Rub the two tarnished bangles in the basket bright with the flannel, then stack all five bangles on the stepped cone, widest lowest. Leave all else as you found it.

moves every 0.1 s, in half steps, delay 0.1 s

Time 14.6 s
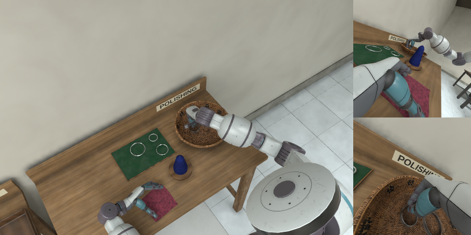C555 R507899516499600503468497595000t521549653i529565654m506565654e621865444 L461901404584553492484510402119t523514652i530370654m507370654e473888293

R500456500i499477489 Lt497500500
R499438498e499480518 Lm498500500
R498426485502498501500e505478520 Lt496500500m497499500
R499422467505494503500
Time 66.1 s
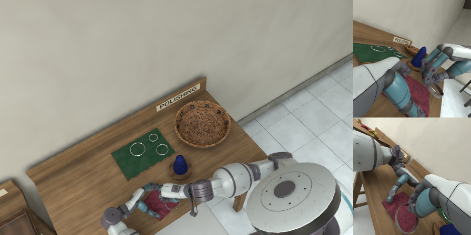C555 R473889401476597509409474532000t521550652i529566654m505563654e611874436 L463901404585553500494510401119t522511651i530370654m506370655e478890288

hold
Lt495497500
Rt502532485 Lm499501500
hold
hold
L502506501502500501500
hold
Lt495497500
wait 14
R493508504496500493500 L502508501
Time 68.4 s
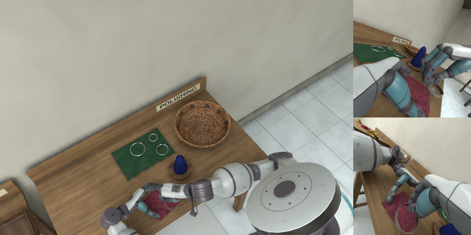C555 R473889402475597509409474532000t521550652i529566654m505563654e612874436 L463901404585553500494510401119t523510651i530370654m506370654e477890288

R483518508493500486500 L502512501
R474528512493500479500
R470534511492500475500 L502512501
R475532510491500479500
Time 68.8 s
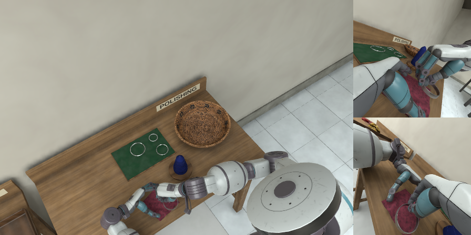C555 R470893403487599505407486533000t521550652i529566654m505563654e606873437 L463901404585553500494510401119t525510651i530370654m507370654e477890288

R481530507494500484500t501531485i500476488m502487493e468492504
R491528504e485496502 Lm497502501
R495526503499500498500t501524490i500482492m501490495 Lm496502501
R499518502t500508497i500494498m499496498
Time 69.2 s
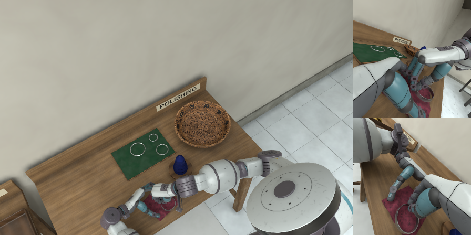C555 R467900404496600501406496534000t521550652i529566654m507563654e598871437 L463901404585553500493510401119t525511651i530370654m507370654e477890288

R499504502500500500500t499500500i499500500m499500500
Rt500499500i499501500m499501500 Lm496501500
Ri499501500m500501500 Lt493497500
Ri500501500m500501500
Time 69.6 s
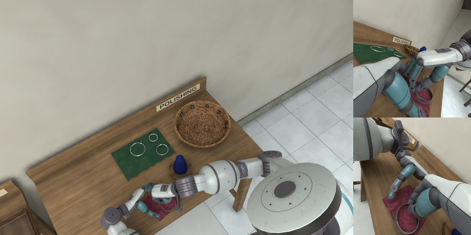C555 R467901404496600501406496533000t521548653i529568654m505564654e599872437 L463901404585553500493511401119t525511651i530370653m507370655e477890288

Rt500497500i500503500m500503500 Lm496501500
Rt500492500i500507500m500510500 Lt492497500
Rt500489500i501510499m500514500 Lm495502500
Rt500487501i501507500m500516500
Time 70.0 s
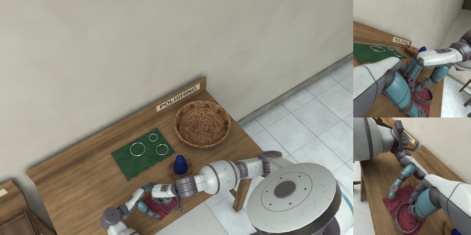C555 R467901404496600501406496534003t521547652i529573654m506568654e599872437 L463901404585553500493511401119t525511651i530369653m507370654e477890288

Rt500488501i501502500m500514500 Li501502501
Rt500489502m500512501 Li501503501
Rt500490502 Li501504502m496500501
Rt500497502m500503502 Li501505502
Rt501507499i500494499m500501501
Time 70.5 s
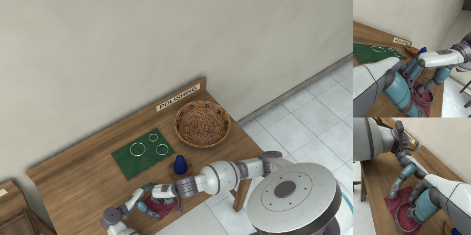C555 R467901403496600501406496534017t521540652i530576654m506577652e599872437 L462901404585552501494511401119t524510651i530368653m505371654e477890288

Rt503521493i500486495m500495498 Lm497499500
Rt504533487i499479492m500491497 Li500504502
Rt503524491i499485494
Rt502511497i500492498m500497500
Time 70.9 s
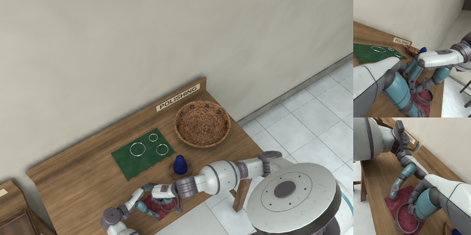C555 R467901403496600502406496533000t522552649i530568652m506572651e599872437 L462901404585553501494511401119t524509651i530371654m505370655e477890288

Rt502504499i501496499m500500501
Rt501497501i501499500m500502501
Rt500495502i500502501m500503501
R499498502i500500501m500501501
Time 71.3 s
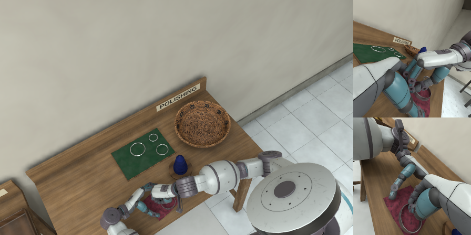C555 R467901404496600502406496533000t522551650i530569653m506572653e599872437 L462901404585553501494511401118t524509651i530373654m505370655e477890288

R499484502t500496502i500501501
R499470502t499492502i500506501m499503501 Li501500500m497499500
R507470498m499504501
R519482491m499505501
